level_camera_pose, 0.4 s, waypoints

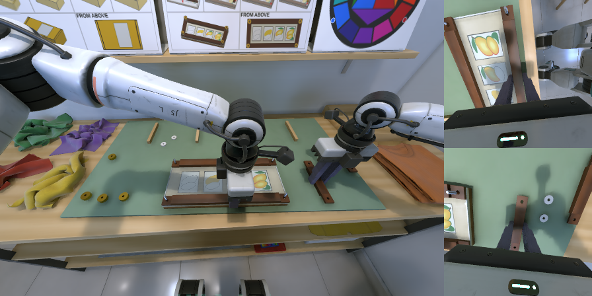R 314 420 265, 0 100 0, 100 0 2, 25. L 32 398 192, -1 100 1, 2 1 -100, 26. Base. Head 0 46. Camera 442, 0 72 70, 100 0 0
R579605316500600500600500502025 L508600298499600501502501400026 B500500500 E500500

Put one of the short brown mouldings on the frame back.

R578604316500600500600500503018 L508599298500600500503500400038 E498501
